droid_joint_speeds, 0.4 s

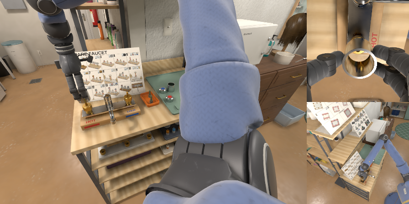R joints -32 139 39 117 -66 32 7, 659 -325 181, 0 0 -100, -83 55 0, 43, tips 0 -33 176, 15 33 178, -15 33 178. Torso joints 551. Base. Head -56 37. Camera 103 -78 520, 44 -66 -61, -83 -56 0

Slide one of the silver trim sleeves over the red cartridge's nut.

[-0.05, -0.01, -0.02, 0.02, 0.04, -0.06, 0.02, 0.81, 0.000, 0.000, 0.000, 0.000, 0.000, 0.000, 0.000, 0.000, 0.000, 0.000, 0.000, 0.000, 0.000, 0.00, 0.00]
